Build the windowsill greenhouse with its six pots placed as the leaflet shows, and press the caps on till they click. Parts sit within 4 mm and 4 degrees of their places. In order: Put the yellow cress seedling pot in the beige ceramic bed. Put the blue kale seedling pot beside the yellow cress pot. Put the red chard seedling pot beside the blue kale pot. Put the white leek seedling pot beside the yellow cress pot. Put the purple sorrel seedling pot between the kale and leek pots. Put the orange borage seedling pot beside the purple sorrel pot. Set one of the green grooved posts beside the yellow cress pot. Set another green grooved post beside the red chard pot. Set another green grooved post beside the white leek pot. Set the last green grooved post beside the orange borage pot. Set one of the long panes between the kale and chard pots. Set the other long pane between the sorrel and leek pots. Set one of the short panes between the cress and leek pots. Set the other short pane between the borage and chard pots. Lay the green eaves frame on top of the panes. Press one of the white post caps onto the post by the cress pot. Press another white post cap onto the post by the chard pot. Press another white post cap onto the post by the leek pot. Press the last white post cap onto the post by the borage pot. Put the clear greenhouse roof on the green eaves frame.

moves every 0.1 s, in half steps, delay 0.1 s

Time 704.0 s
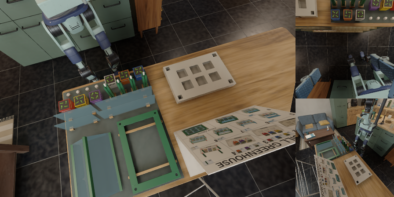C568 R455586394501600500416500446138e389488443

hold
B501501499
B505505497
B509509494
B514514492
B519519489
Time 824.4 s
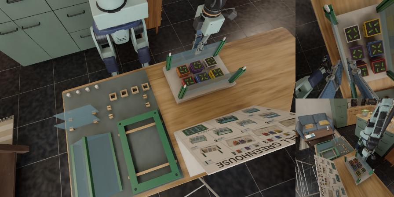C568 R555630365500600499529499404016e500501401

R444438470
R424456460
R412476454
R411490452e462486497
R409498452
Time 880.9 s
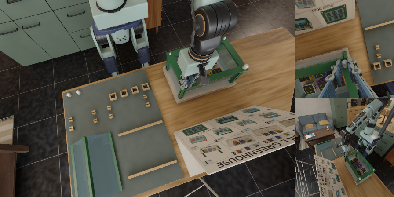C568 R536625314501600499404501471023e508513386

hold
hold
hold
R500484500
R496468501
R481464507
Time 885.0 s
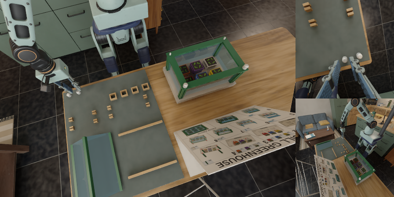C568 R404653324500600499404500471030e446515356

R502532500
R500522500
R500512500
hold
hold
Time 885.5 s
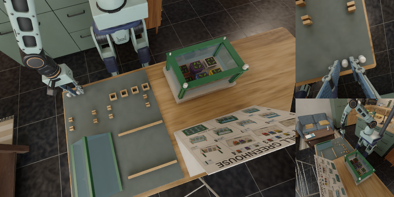C568 R405660324500600499404500471030e444518353

R500500500500500500479
hold
hold
hold
hold
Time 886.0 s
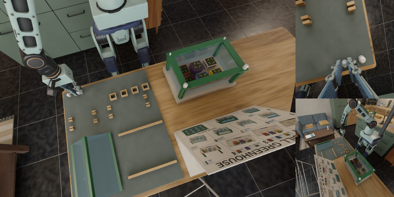C568 R405660324500600499404500471017e444518353

hold
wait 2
R500480500e515490505
R504458503
R517438509
R532426516
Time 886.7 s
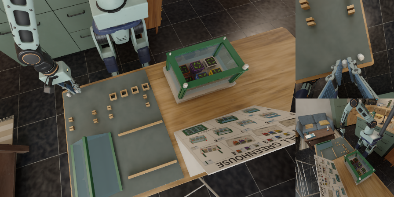C568 R406652325500600499404500471017e448512357

R554428528
R573444537
R584462543
R591474546
R592482544
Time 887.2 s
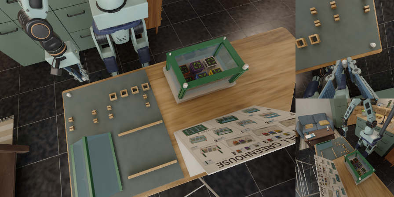C568 R426637335500600498404500471017e461498376

R594484543
R596486541e538478563
R596486541e532480562
R599486539
R595486537
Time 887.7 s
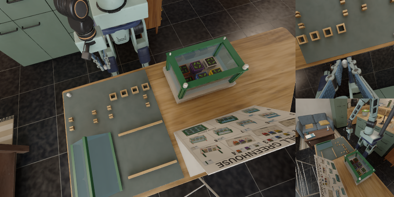C568 R455633348500600499404500471017e470491394

R597486537
R599486535
R598486533
R598484531
R598484529
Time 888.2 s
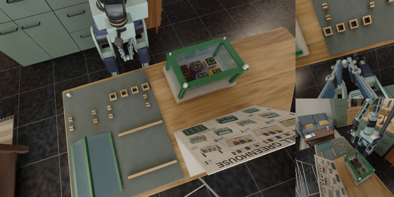C568 R482629357500600499404500471017e471488407

R600486530
R601486528
R603486528
R603486526500500498500
R602486522e538508517
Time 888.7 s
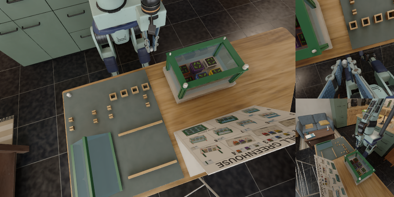C568 R510625365500600499404499471017e476489412

R602486522e544512518
R604486522
R602486518
R603486516
R605486516
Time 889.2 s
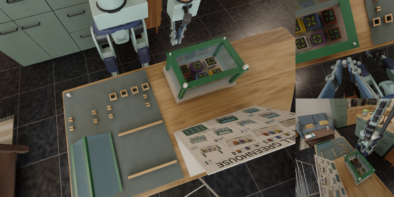C568 R536621370500600500404500471017e490493416

R603488516
R603488514
R602488511
R604486510e555534510
R604488510e557538508
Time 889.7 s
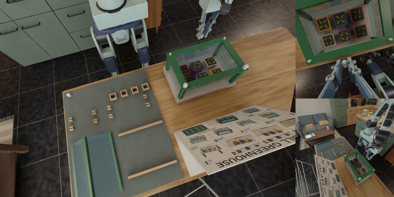C568 R564618374500600500404500471017e505502418

R602492508e557542502
R597496505e553544497
R577502503e543540495
R550510503
R524518500
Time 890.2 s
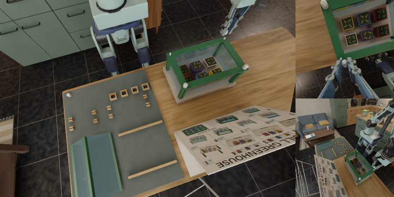C568 R587617375500600500404500471017e519513418

R508522499
R500516500
hold
hold
hold
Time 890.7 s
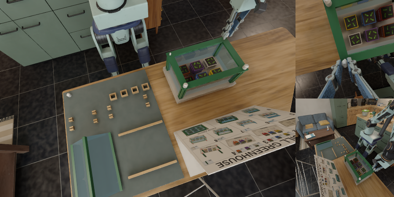C568 R588620375501600500404501471017e520514417

R500510500
R500520500
R500524498
R500520498500502498500
R500520500
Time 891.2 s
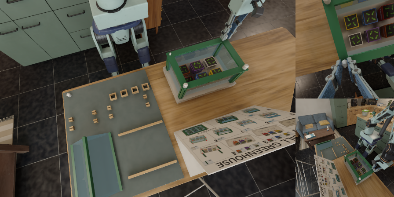C568 R588624375501600500404501471017e521516417

R498522502500500500500
R500524502
R500520502
R500512502
R500504502
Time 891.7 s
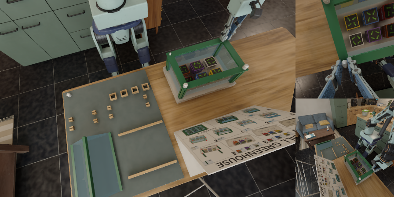C568 R588625375501600500404501471017e522516417

R500496502
R498490502
R500488500
R500492500
hold
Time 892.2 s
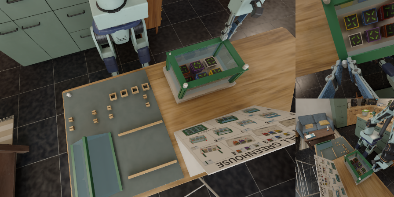C568 R588624375501600500404501471017e521516417

hold
R500500502
R500504502500500500513
R500504500
R500502500
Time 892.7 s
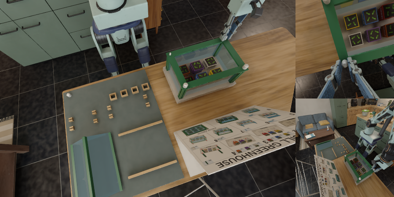C568 R588625375501600500404501471030e521516417

hold
hold
hold
R498480500
R492460497
R473448491
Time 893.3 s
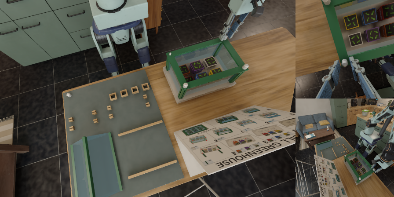C568 R588620375501600500404501471030e519514417

R449450487
R425464479
R403480473e443454502
R396496470
R395504472
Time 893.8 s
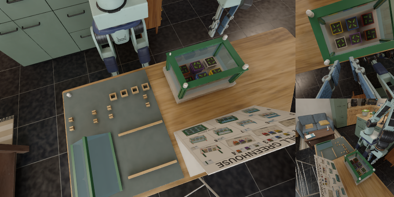C568 R563613368502600500404502471030e505501417

R392510469
R395510472
R395510472
R396510470
R394510469
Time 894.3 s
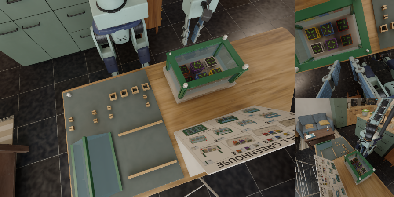C568 R537616361502600500404502471030e489493413

R394510469
R395510472
R397510472e465490494
R396510470
R395510472
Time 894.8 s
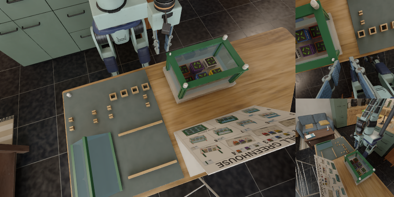C568 R508619353502600500404502471030e477489410

R394510469
R396510470
R396510470499500504500
R395510472
R395512472
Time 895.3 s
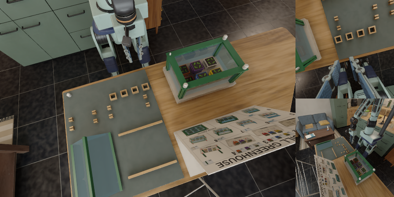C568 R478621345501600500404501471030e470489405

R395512472e503506468
R394512469e505510462
R398510470e502512456
R396510470e497514449
R395512472e491516444
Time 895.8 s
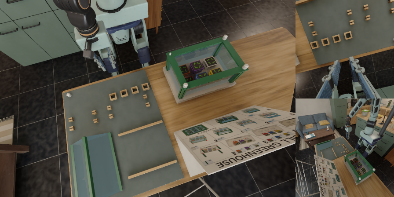C568 R449624337501600500404501471030e469491394

R393512471e486520441
R396512470
R398512470
R395512472
R397514472
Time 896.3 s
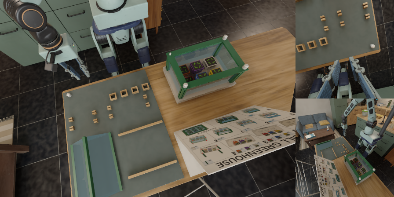C568 R420628328501600500404501471030e462498377

R395518472500500502503
R403532473e454544437
R413548475e452552437
R432568482e451554441
R455578488e456550450
